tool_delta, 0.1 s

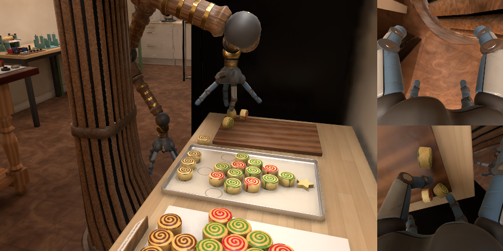R 182 462 1377, -1 100 -1, -15 1 99, 54, tips 0 -37 179, 146 0 158, 0 37 179, -144 0 159. L -150 918 1646, -1 100 0, -63 0 -77, 195, tips 0 110 179, 110 0 179, 0 -110 179, -110 0 179. Base. Camera 1442, 0 38 93, 100 0 0

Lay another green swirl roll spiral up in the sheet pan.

R486521499499499493501t500500500i500500501m500500500r497500498 L500500500 B500500500
